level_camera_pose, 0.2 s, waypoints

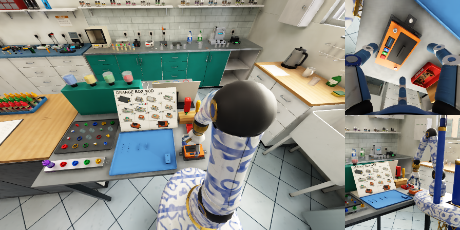R 130 646 350, -1 100 3, -10 -3 99, 116, tips 0 -66 147, 57 33 147, -57 33 147. Base. Camera 717, 0 73 68, 100 0 0
R533661338499600503490497599116t500500500i500500500m500500500 B500500500

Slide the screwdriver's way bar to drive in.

R533659341501600507482494598096t500511500i490494500m510494500
